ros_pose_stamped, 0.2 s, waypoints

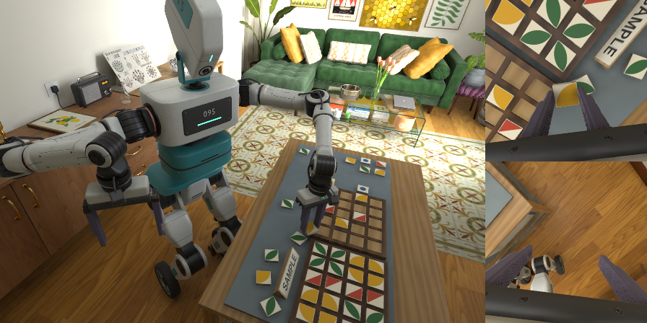R 350 -390 241, 0 0 -100, -42 -91 0, 128. L 540 134 70, 0 0 -100, -30 -95 0, 44. Base. Camera 905 -510 818, -62 55 -57, 65 76 2
right_pose: {position: {x: 0.3500, y: -0.3901, z: 0.2406}, orientation: {x: -0.976, y: 0.216, z: -0.001, w: 0.002}}
right_gripper: {position: 0.1280}
left_pose: {position: {x: 0.5404, y: 0.1342, z: 0.0695}, orientation: {x: 0.988, y: -0.153, z: -0.001, w: 0.002}}
left_gripper: {position: 0.0443}
base: {forward: 0.0000, left: 0.0000, turn_left: 0.000}

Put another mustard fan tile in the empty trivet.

right_pose: {position: {x: 0.3501, y: -0.3902, z: 0.2405}, orientation: {x: -0.976, y: 0.216, z: -0.001, w: 0.002}}
left_pose: {position: {x: 0.5729, y: 0.1723, z: 0.0695}, orientation: {x: 0.945, y: -0.326, z: 0.003, w: 0.002}}
left_gripper: {position: 0.0404}
base: {forward: -0.0002, left: -0.0001, turn_left: 0.000}
